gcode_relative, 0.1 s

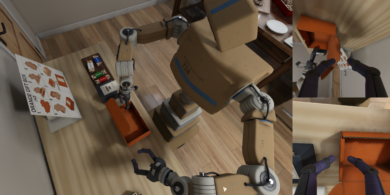R 470 -136 940, 17 5 -98, -1 100 5, 30, tips 0 -23 146, 0 23 146. L 554 187 1068, 33 -75 -58, 91 41 -1, 28, tips 0 23 146, 0 -22 147. Base. Camera 593 248 1781, -29 -37 -88, -85 52 6

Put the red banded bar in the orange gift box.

T1 G91 G1 X0.0 Y-1.7 Z4.1 A0.0 B0.0 C0.0 S29.8
